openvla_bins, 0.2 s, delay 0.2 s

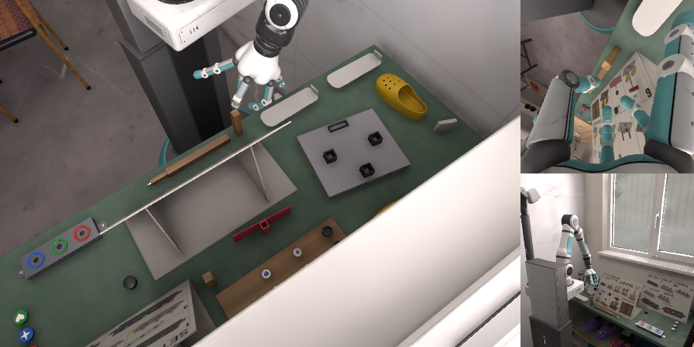R -41 -189 860, -35 48 80, 18 88 -45, 46, tips 0 -31 147, 111 -36 131, 18 25 147, -18 25 147, -111 -36 131. Camera 867, -5 -45 -89

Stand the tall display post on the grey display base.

128 131 133 128 128 128 75 128 128 128 128 128 128 128 128 128 128 128 128 128 128 128
